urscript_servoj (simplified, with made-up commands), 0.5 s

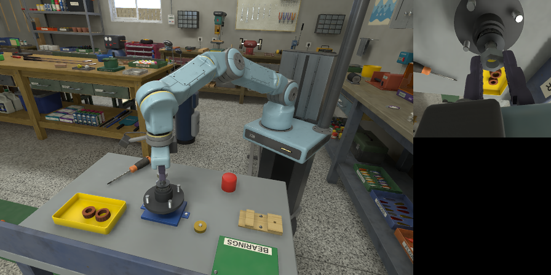R joints 6 65 30 44 -54 91 -160, 759 39 145, 0 0 -100, 55 84 0, 24. Torso joints 577. Camera 1024 470 505, -63 -63 -46, -72 70 3
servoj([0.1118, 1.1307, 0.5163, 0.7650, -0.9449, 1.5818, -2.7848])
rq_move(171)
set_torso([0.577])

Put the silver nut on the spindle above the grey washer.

servoj([0.1129, 1.1400, 0.5155, 0.7911, -0.9409, 1.5354, -2.7521])
rq_move(255)
